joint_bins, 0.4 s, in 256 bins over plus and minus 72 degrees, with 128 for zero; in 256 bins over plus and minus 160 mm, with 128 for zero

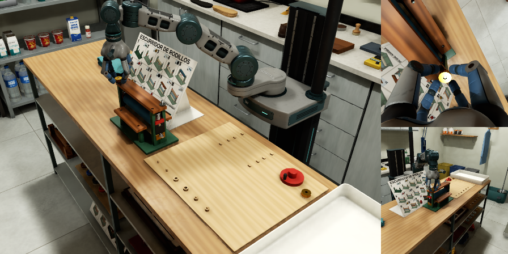R joints 5 25 48 35 -2 97 52, 655 -267 201, 0 0 -100, 16 -99 0, 38, tips 0 -28 157, 28 0 157, 0 28 158, -28 0 158. Torso joints 588. Base. Camera 1209 986 875, -48 -67 -56, -81 59 0

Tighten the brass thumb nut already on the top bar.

132 122 123 137 128 123 37 61 128 128 128 128 128 128 128 128 128 128 128 128 129 128 128 128
